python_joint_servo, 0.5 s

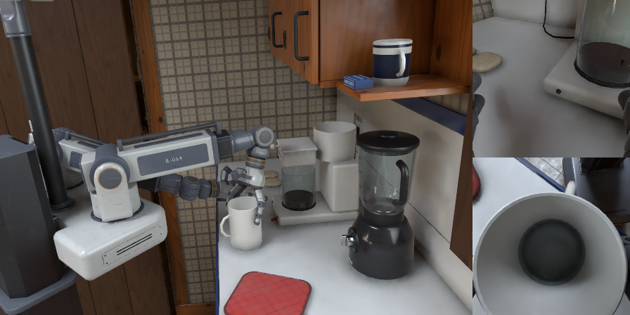R joints 31 93 28 -11 -113 -118, 341 -390 104, -39 3 -92, 9 100 0, 95, tips 0 -58 146, 12 52 147, -12 56 147. L joints -55 71 47 91 33 8, 525 -270 82, 90 -33 -29, -35 -94 -3, 126, tips 0 75 145, 12 -74 147, -12 -74 147. Torso joints 710. Camera -459 -1142 686, 68 65 -34, 67 -74 -7
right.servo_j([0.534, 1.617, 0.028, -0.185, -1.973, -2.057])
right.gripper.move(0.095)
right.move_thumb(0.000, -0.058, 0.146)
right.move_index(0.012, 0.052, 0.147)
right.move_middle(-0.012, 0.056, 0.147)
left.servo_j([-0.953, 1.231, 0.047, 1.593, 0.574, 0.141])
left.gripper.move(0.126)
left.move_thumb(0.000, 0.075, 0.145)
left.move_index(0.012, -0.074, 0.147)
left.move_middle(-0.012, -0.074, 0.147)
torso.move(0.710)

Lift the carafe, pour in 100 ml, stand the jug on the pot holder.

right.servo_j([0.546, 1.632, 0.027, -0.173, -1.975, -2.026])
right.gripper.move(0.078)
right.move_thumb(0.000, -0.028, 0.145)
right.move_index(0.012, 0.027, 0.145)
right.move_middle(-0.012, 0.028, 0.145)
left.servo_j([-0.957, 1.233, 0.048, 1.596, 0.577, 0.139])
